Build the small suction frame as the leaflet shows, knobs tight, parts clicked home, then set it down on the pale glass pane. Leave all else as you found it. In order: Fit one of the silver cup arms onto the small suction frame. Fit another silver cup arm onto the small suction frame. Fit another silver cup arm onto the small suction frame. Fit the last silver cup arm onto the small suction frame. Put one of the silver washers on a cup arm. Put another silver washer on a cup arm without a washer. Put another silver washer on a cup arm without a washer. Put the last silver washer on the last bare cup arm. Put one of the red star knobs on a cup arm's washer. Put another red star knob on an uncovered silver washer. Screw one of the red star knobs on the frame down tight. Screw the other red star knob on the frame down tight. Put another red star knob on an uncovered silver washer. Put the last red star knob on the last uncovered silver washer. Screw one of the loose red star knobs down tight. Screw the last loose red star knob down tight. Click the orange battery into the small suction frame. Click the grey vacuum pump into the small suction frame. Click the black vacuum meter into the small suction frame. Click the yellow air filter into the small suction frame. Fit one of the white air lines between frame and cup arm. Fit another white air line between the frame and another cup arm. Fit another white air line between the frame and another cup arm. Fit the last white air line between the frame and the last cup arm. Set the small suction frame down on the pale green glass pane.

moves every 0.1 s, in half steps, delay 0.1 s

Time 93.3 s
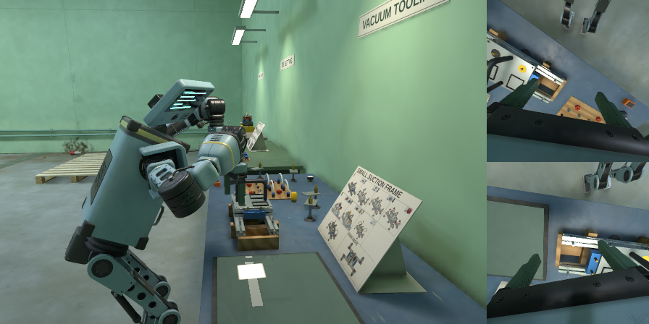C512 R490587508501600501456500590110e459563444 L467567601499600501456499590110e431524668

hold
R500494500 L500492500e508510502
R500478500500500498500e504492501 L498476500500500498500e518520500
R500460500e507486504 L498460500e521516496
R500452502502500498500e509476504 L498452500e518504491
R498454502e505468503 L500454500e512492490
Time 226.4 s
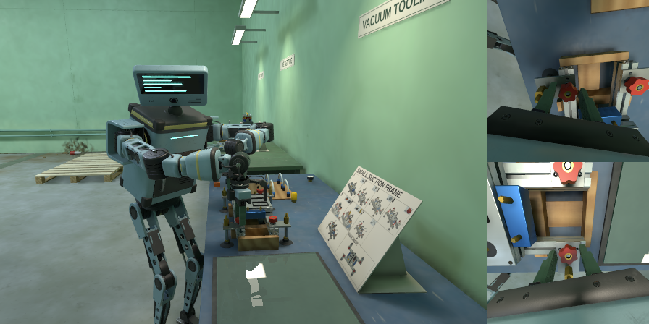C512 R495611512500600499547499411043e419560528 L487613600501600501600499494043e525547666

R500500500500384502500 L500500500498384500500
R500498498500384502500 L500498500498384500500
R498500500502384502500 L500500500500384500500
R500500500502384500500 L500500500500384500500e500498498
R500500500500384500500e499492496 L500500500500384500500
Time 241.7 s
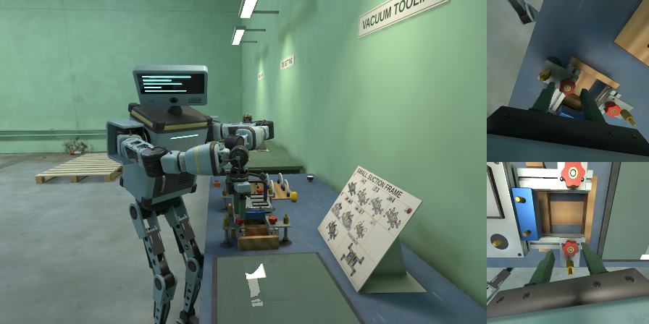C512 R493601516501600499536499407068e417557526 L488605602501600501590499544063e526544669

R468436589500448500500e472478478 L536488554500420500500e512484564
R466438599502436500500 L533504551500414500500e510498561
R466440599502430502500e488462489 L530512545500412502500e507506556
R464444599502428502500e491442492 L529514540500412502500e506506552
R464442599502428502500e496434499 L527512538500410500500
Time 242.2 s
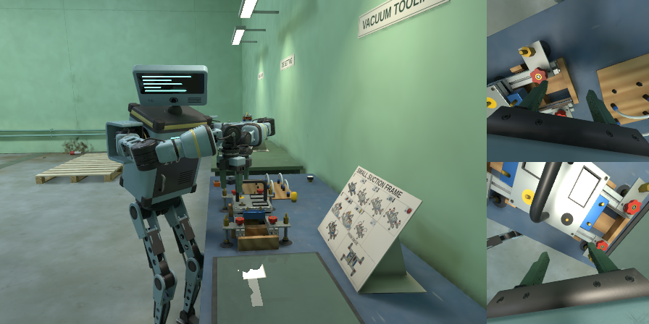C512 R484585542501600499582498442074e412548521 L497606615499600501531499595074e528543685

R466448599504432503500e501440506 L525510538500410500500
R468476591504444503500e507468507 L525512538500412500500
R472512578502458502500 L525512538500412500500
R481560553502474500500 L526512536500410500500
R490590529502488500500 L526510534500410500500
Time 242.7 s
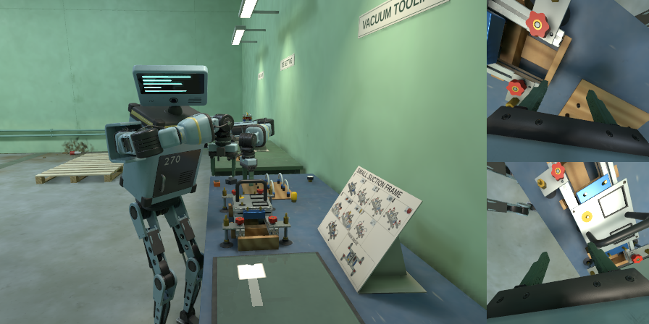C512 R476584564501600499599499484074e413543522 L503608626500600500449500586074e528544699

R496590511 L526512536500412502500
R499566506500498500500 L527512538500412502500e492502549
R499536504 L527512540500412500500
L528512542500412500500
L529514547500412500500
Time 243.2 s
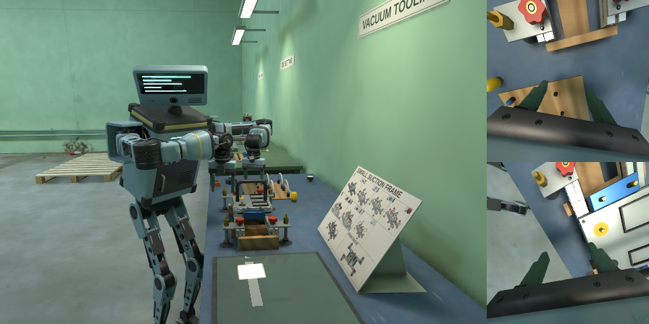C512 R476599565500600500599500487074e413551522 L511612637500600500402500520074e526547712

L533516549502416500500
L532514545502432500500
L526512536500450500500
L514506521500474500500
L505502507500492500500
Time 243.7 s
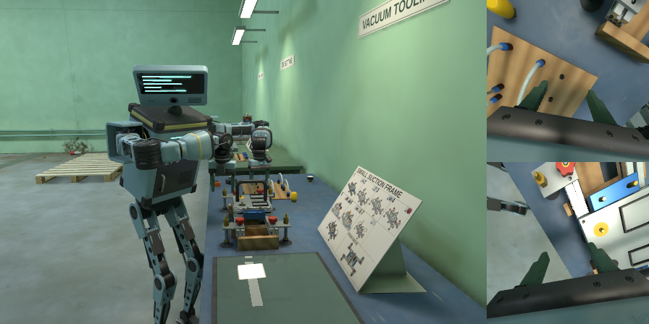C512 R476599565500600500599500487074e413551522 L517615647500600500406500465074e522549724

hold
hold
hold
B498502506
B494505517
R500500502 B490508529
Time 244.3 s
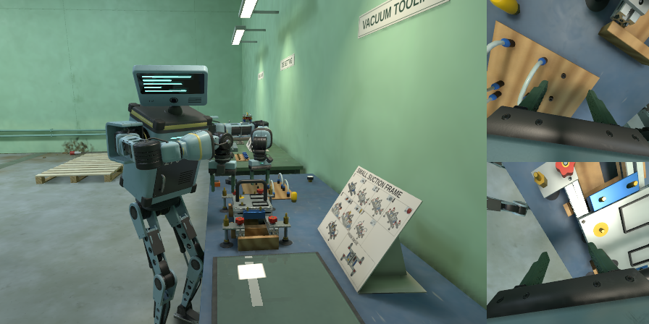C512 R477599566500600500599500488074e415551524 L517615649500600500407500463074e520549728

B486511540
B483514550
B480516559
B477518566
B475520571
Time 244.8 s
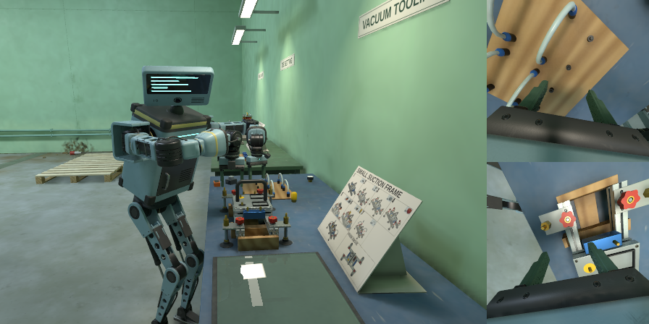C512 R487599593500600500600500506074e436551542 L512615682500600500415500447074e498549762

B473520575
B473520577
B473520577
B474520575
B475519572
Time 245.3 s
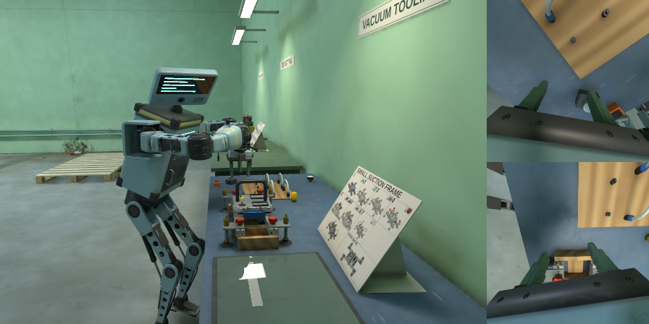C512 R493599639500600500594500534074e459551575 L492615731500600500433500425074e456549804

B477518566
B480516558
B483514549
B486511540
B490508529
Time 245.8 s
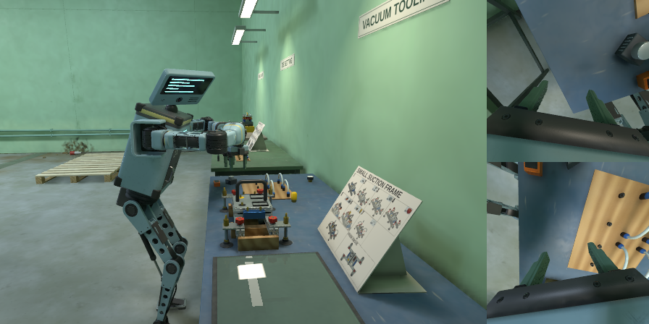C512 R488599674500600500584500554074e469551602 L467615764500600500452500412074e418549826

B494505517
hold
hold
R485514513500488500500 B500500500
R464528529500472500500
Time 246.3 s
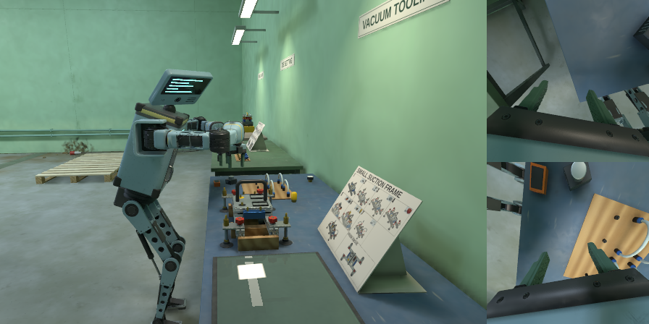C512 R487599681500600500581500558074e470552607 L462615769500600500456500410074e412549828

R444540546500448500500
R435546552502430500500
R432550554502420500500
R435548552500416500500e504520552
R432548556500418502500e503518558
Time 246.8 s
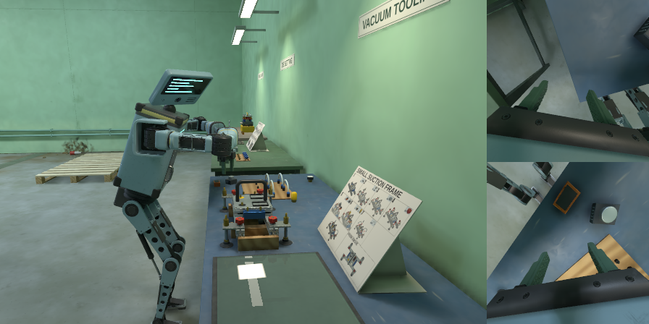C512 R470611694500600500535500594074e471559619 L461615769500600500456500410074e412549828

R432548554502426502500e500522559
R444542544502446500500
R461530531500466500500
R478514518500484500500
hold
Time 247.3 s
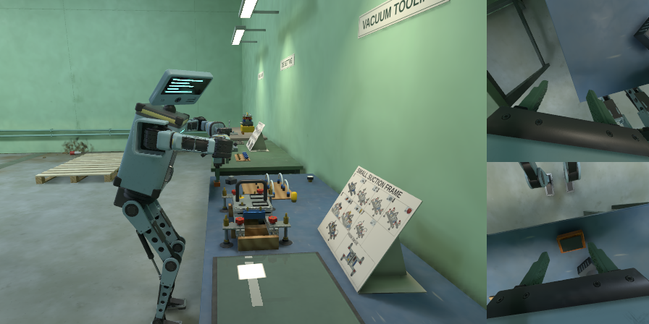C512 R456622706500600499483501599074e471563631 L461615769500600500456500410074e412549828

R500500500502500500500
hold
R500504500
R502518502
R504534503500502500500
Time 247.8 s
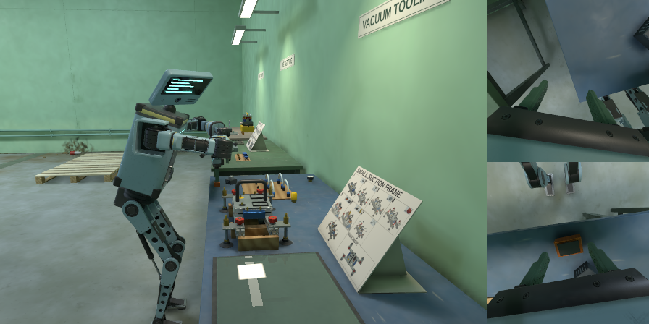C512 R456623706500600500482500598074e471564631 L461615769500600500456500410074e412549828

R502538502
R500532502
R500520500
R500506500
hold
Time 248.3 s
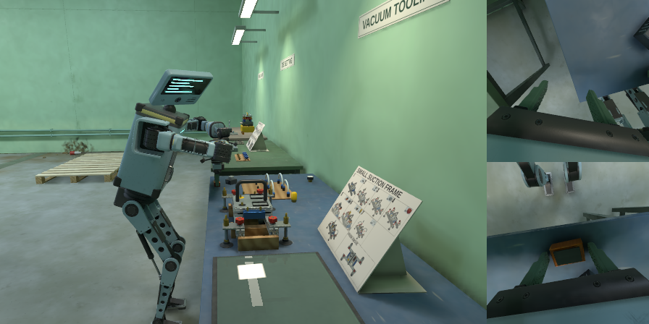C512 R456630706500600500483500599074e470568631 L461615769500600500456500410074e412549828

R500500500500500500460
R500500500500500500460
R500500500500500500460
R500500500500500500460
R500500500500500500490
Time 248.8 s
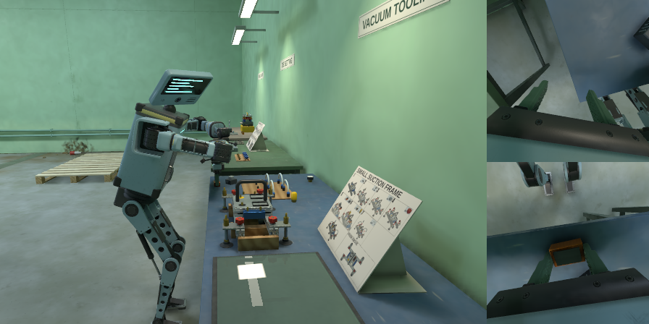C512 R456630706500600500483500599056e470568631 L461615769500600500456500410074e412549828

R500500500500500500490
R500500500500500500490
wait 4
R502480488
R507460475 L501500496
R517456446500502500500 L507502473500504500500
R522464421e502470419 L515504444500508500500
R527468405500502502500 L523506413500514500500
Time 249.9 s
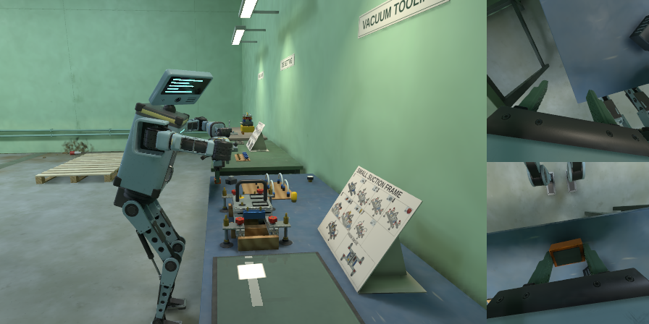C512 R459622696500600501484499599056e471563619 L463616764500600500453500412074e418549825

R528472402500504502500 L527508393500520500500
R528480402 L529510385500524500500e599502424
R528484402498504500500 L529510385500524500500e592500416
R528488402 L528510387500524500500e583504410
R527494407500502500500 L528508391500522500500
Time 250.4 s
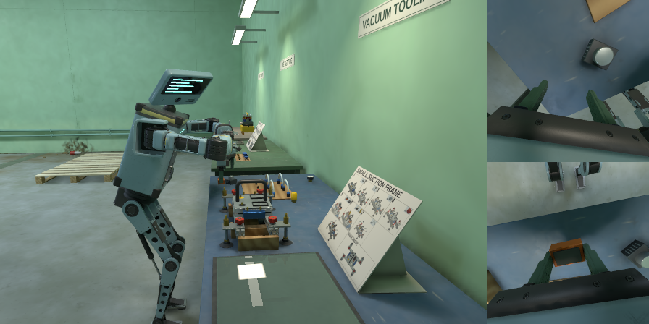C512 R467617668500600500487500599056e464558592 L471618733499600500435500424074e443551804

R521498427500502500500 L524506411500516498500
R514500448 L517504436498510498500
R507500473 L509502467
hold
L500500502500500500500
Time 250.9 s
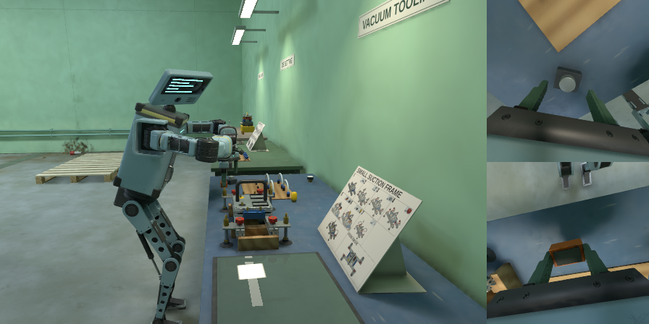C512 R470617656500600500488500599056e458557580 L475619719500600500429500429074e452552792

hold
L500506500
L504528499
L506550499500502500500
L504556501
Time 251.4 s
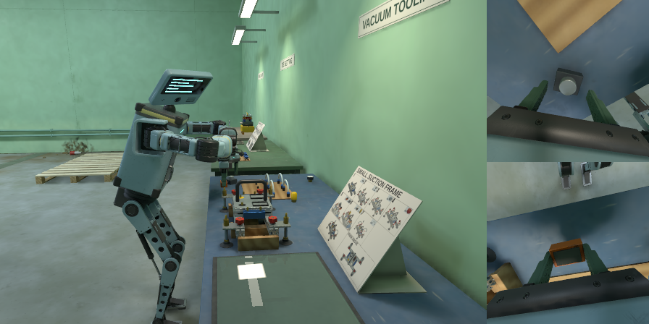C512 R470617656500600500488500599056e458557581 L476625719500600500429500430074e452555791

L500548500
L500528500
L500510500
hold
L500500500500500500460
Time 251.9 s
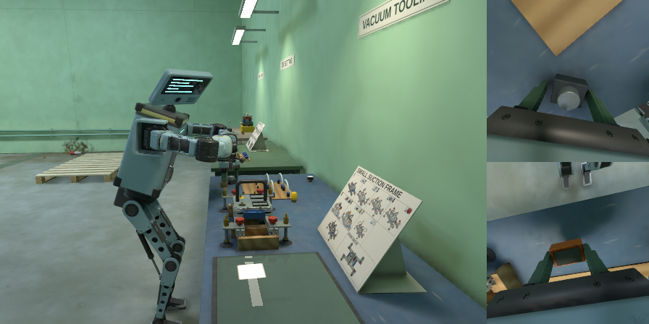C512 R470617656500600500488500599056e458557581 L476632719500600500428500430074e452559790

L500500500500500500460
L500500500500500500460
L500500500500500500460
L500500500500500500490
L500500500500500500490
L500500500500500500490
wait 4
R509488475500506500500 L502472500
R520476449500512500500 L504440499500504500500e504462503
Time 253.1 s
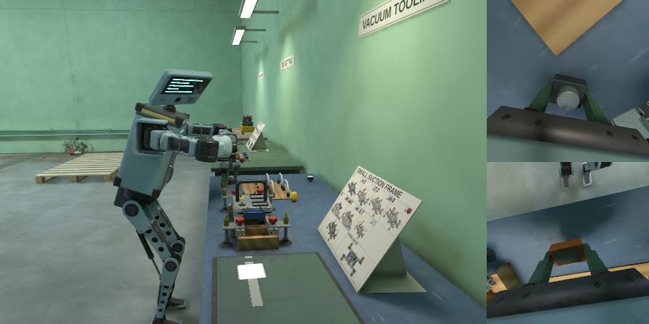C512 R470616656500600500488500599056e457557579 L476631719500600500428500430056e452558790

R529464424500522500500e458472443 L507408493500510500500e504444501
R534458409500530500500 L508392491500516500500e502442498
R540452402500534500500 L512384492500522500500e501440494
R540454400498538502500 L516392493500528500500e502446490
R540452400498544500500 L521416488500534500500
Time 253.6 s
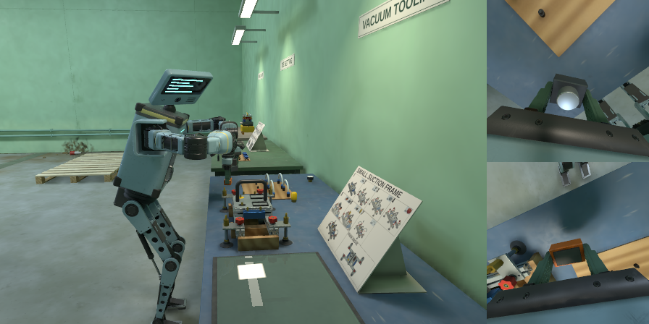C512 R479606633500600501514499599056e443550563 L479605717500600500419500441056e453543790

R540452400498546500500 L523446486500536500500
R540454400498548500500 L516474491500524500500
R540454400498550500500
R540452400498552500500
R538452401498550500500
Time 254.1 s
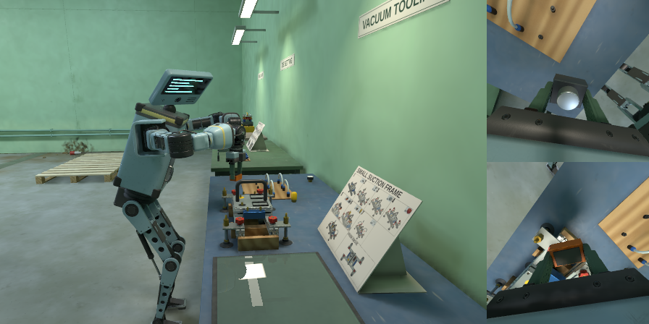C512 R490593605500600500556500583056e432547555 L483595715500600500409500459056e454540787

R540452400498550500500e482480490
R540454400498550500500e491480496
R540452400498550500500
R540454400498548500500
R541458398498544498500
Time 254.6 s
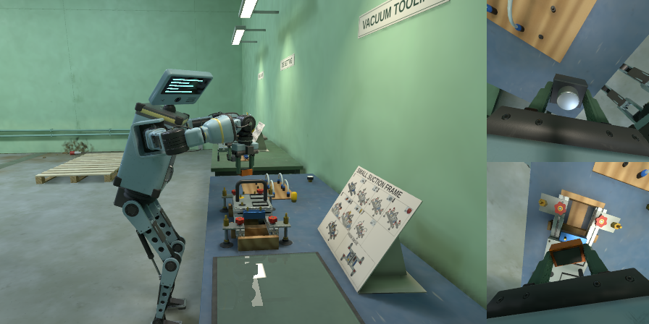C512 R501580578500600501588500548056e431543554 L482595715500600500409500459056e454540787

R541462398498542498500
R542466400498538500500
R541472406498532500500
R531514427496522499500
R520564453496512499500
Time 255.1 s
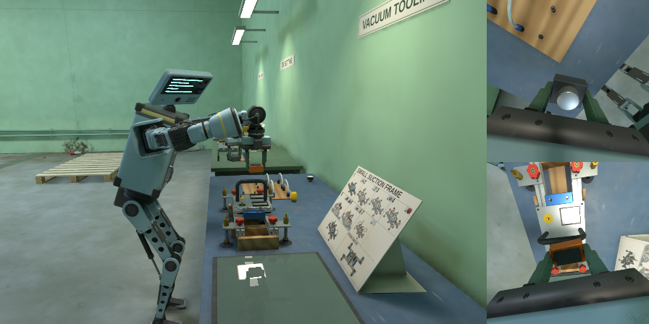C512 R511571551500600502599500514056e439540560 L483595715500600500409500458056e454540787

R510600471498506500500e501530494
R505610483e494534491
R504594491500502500500e495532495
R503570496e496524499
R502540500
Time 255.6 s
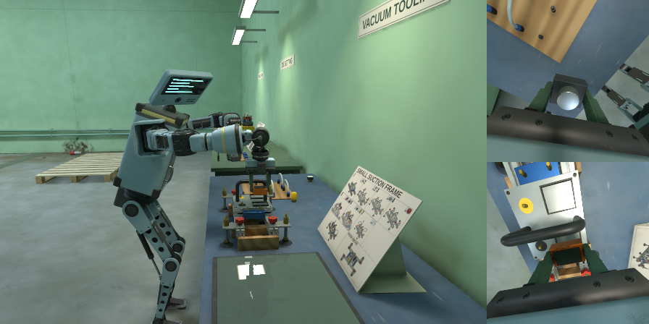C512 R514596545500600500600500509056e439548559 L483595715500600500409500458056e454540787

R500514500
hold
hold
R500506502500502498500
R501512504
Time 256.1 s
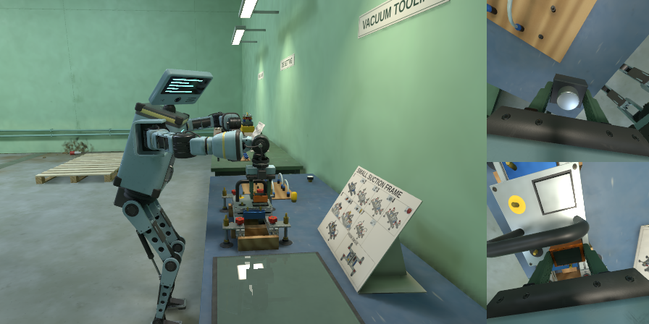C512 R514600545501600500600499509056e438549559 L483595715500600500409500458056e454540787

R500514502
R500512500
R500512500
R500512500
R500514500
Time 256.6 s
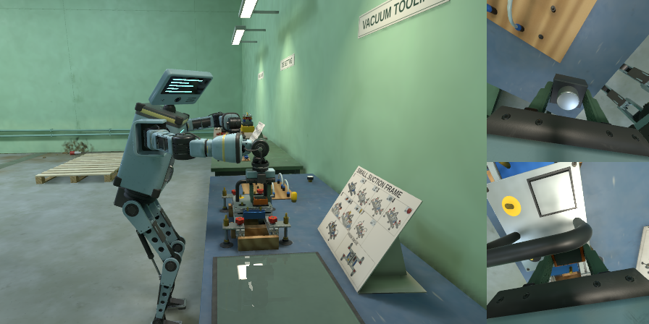C512 R514603545501600501600499508056e438550559 L482595715500600500409500458056e454540787

R500518500
R500520500
hold
hold
R500508502500500500500
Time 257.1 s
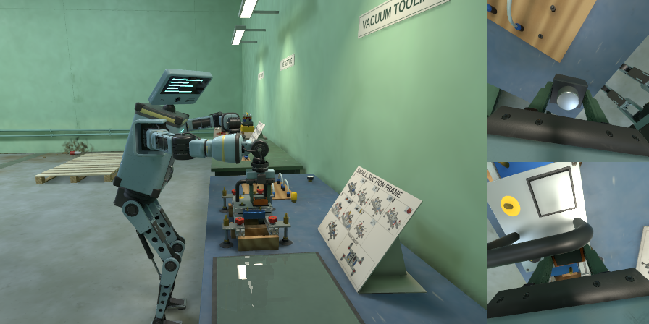C512 R514603545501600501600499508056e438550559 L482595715500600499409500458056e454540787

R500500502
R500498502
hold
hold
hold
hold
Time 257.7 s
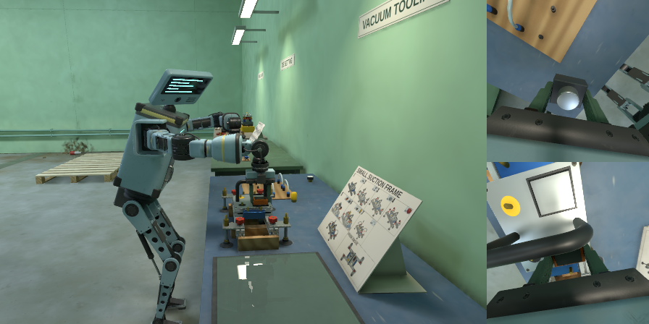C512 R514603545501600501600499508056e437550558 L483595715500600500409500458056e454540787

R500500502500500500519
hold
hold
hold
R500496498 L499500504502498500500
R500472500 L498500520502492500500
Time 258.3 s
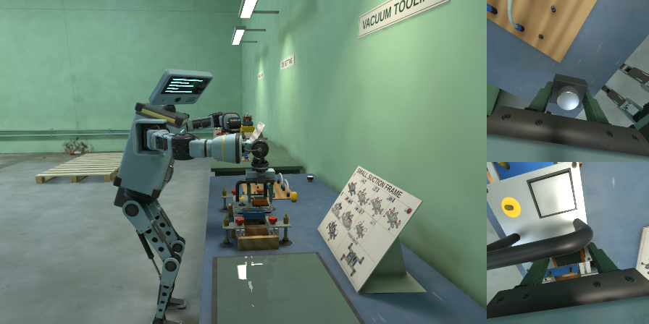C512 R514603546501600501600499508075e438550558 L482595715500600500409500458056e454540787

R500444500500502500472 L498502538500482500500
R500414500498508500500 L498504561500468500500
R500400502498514502500 L496504571500460500500
R500410502500512502500 L496502560500466500500
R500434500500508502500 L497502544500478500500
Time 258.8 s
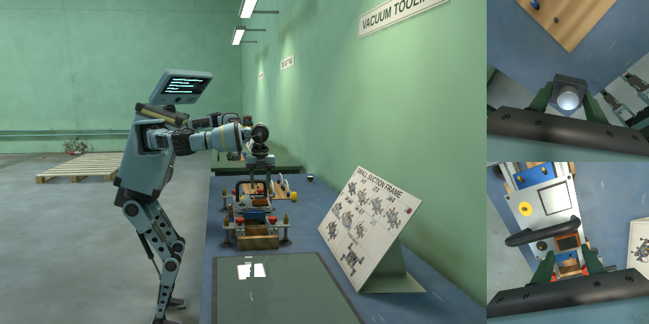C512 R514584546501600500600499501047e440543560 L482596729500600500422500437056e447541799

R500466498 L499502524502490500500
Re502488502
hold
hold
hold
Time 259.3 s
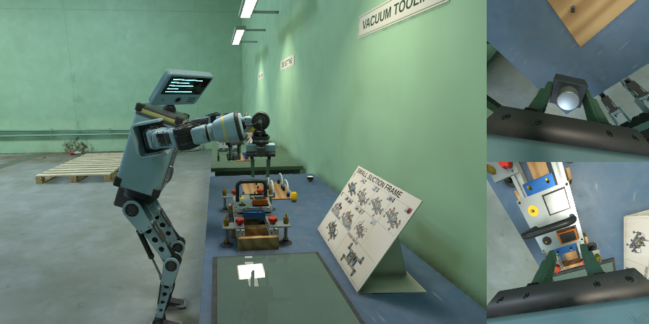C512 R514577546500600500600500499047e440540561 L482596733500600501427501432056e445541801

hold
B502499495
B506496485
B510493474
B514490464
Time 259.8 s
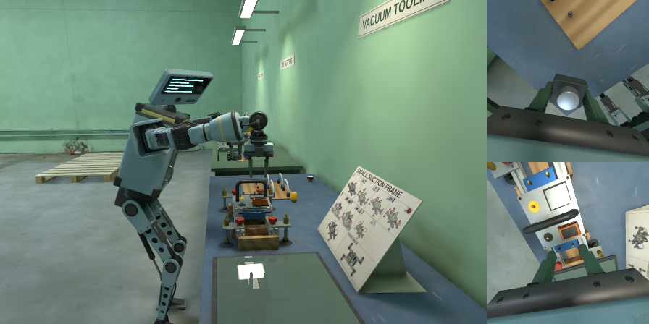C512 R510577539501600500600499495047e437540557 L485596728500600501424501435056e452541797

B518487455
B521485447
B523483439
B526481433
B528479428
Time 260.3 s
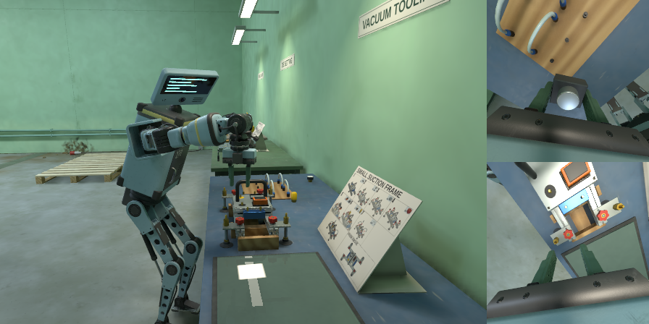C512 R488577505500600500597499474047e420540538 L503596695500600501412501452056e485541769

B529478424
B529477421
B530477420
B530477421
B529478424
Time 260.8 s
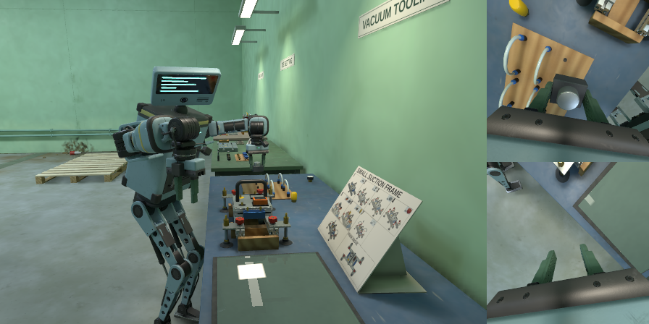C512 R445577467500600500585499447047e390540518 L516596643500600501402501480056e520541720

B528479427
B526480432
B523482438
B521484445
B518487453
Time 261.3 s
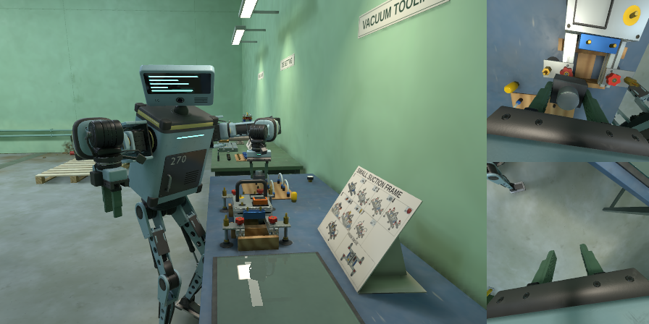C512 R402578445500600500569500428047e361540509 L514596599501600501400501505056e538541672

B514490463
R500498502 B510493473
B507496483
B503498493
hold
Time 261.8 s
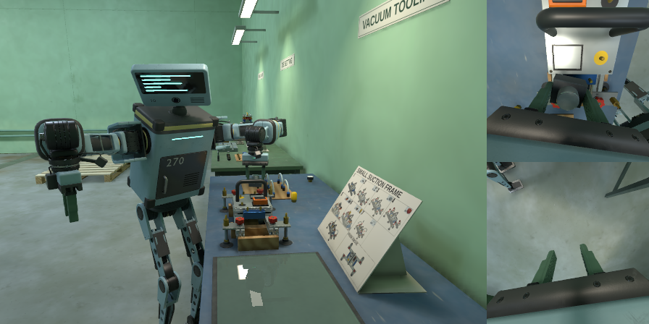C512 R385578440500600500562500422047e351540507 L510596583501600501401501514056e541541654

hold
hold
hold
hold
L503510474500486500500
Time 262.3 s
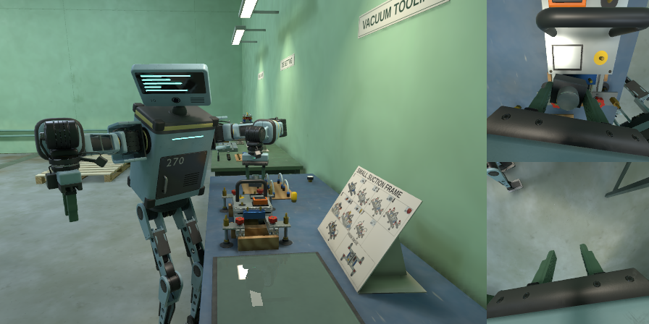C512 R385577440500600500562500422047e351540507 L511596583501600500401501514056e541541654

L504520448500474502500
L504524438500470502500
L505520442498474500500
L503510466498484500500
L500502490
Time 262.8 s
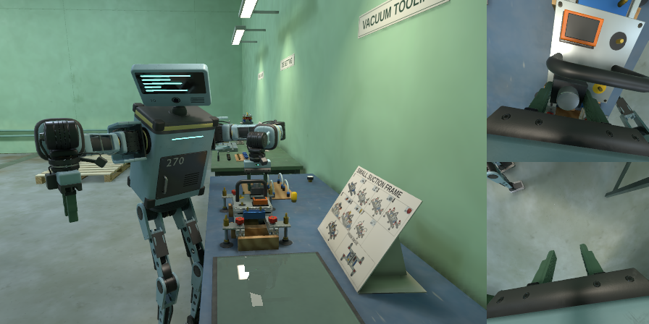C512 R385578440500600500562500422047e351540507 L512601570500600500400500492056e537544643

hold
hold
L500502502
L501506504
L501506504
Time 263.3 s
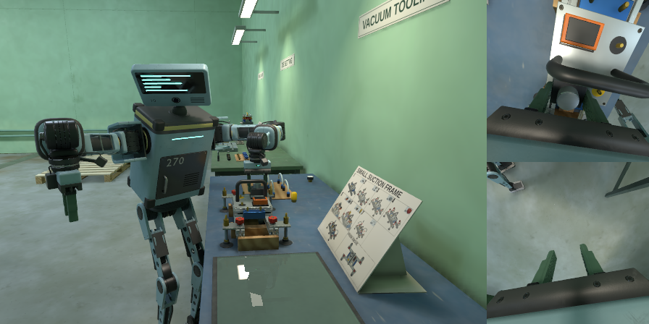C512 R385577440500600500562500422047e351540507 L512602571500600500400500492056e538544644

L502506502500498500500
L500508500
L500510500
L500512500
L500514500
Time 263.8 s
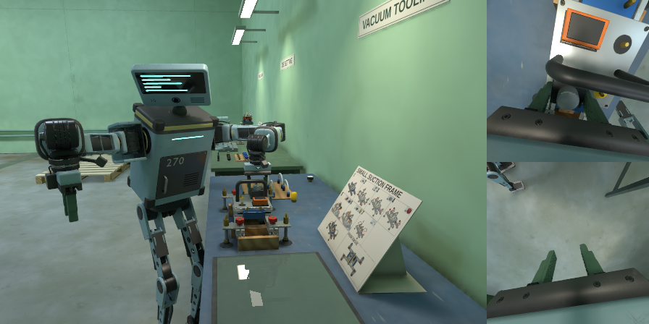C512 R385577440500600500562500422047e351540507 L512605571500600500400500491056e538546644

L500514500
L500518502
L500520502
hold
L500518502
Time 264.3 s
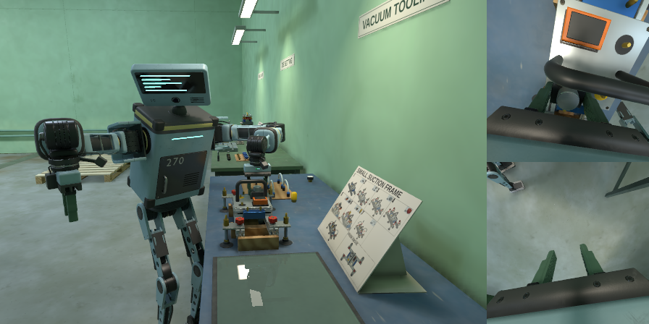C512 R385578441500600500562500422047e351540507 L512605571500600500400500491056e538546644

hold
L500516502
L500508500
L500498500
L500498500500500500500
L500496500
hold
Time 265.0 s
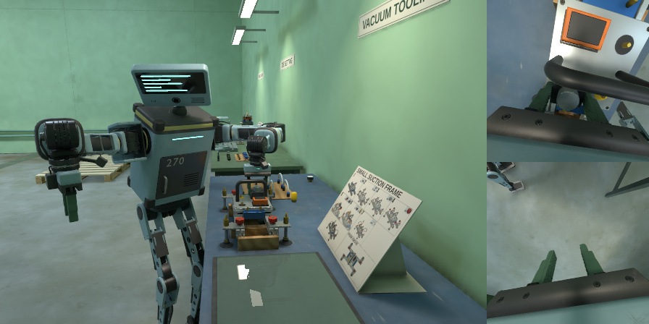C512 R385577440500600500562500422047e351540507 L512605571500600500400500491056e538546644

hold
L500498500
L500500500500500500519
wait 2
L500500500
L500496500
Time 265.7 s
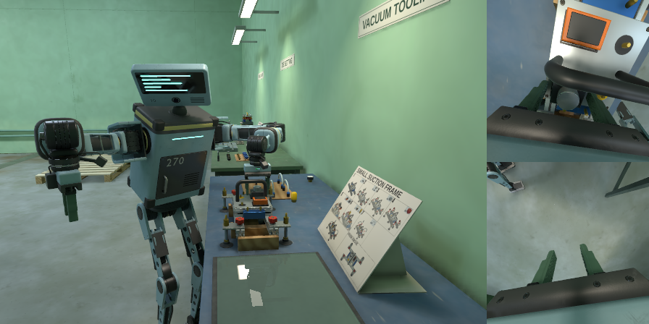C512 R385577440500600500562500422047e351540507 L512605571500600499400500491075e538546644

L500474500
L502446502
L510424510
L524420521
L552452545e514474552
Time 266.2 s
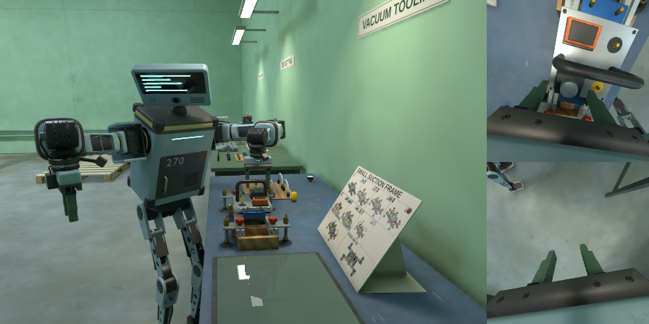C512 R385577440500600500562500422047e351540507 L514592572501600499400500491075e538539647

L577492566502498500479e523492580
L585516576500496500500
L584522578500496500500
L582522580500496500500
L579522583502496500500
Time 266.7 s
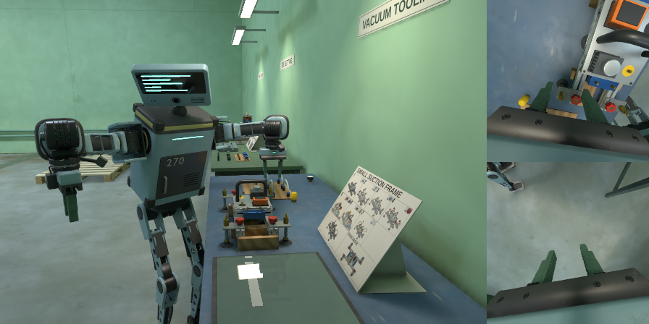C512 R385577440500600500562500422047e351540507 L534592591500600499401500488054e543541670

L577522585502494498500
L575524584500494498500
L573524586500496500500
L570522589500494500500e486506579
L568522591500494500500
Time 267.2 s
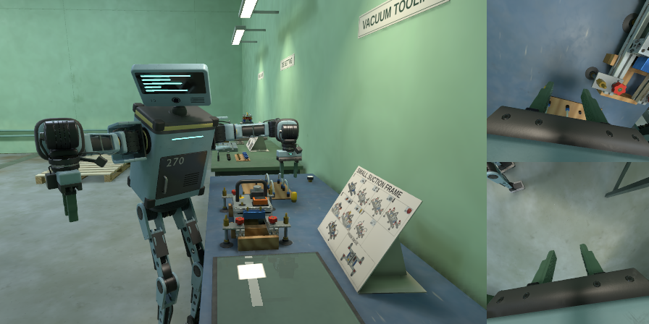C512 R385577440500600500562500422047e351540507 L554598614500600500401500484054e542545693

L565522592500494498500
L563526596502494500500
L561522596500494500500
L560522598500494500500
L556522599500494498500
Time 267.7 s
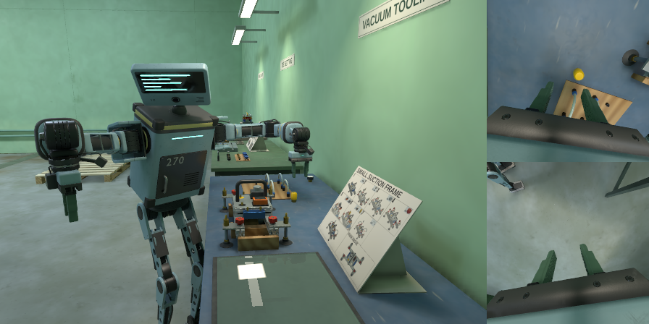C512 R385577440500600500562500422047e351540507 L571604641500600500402500478054e535548711

L552524600500494498500
L549522602500494500500
L547522603500494500500
L544522605500494500500
L542524606502494500500
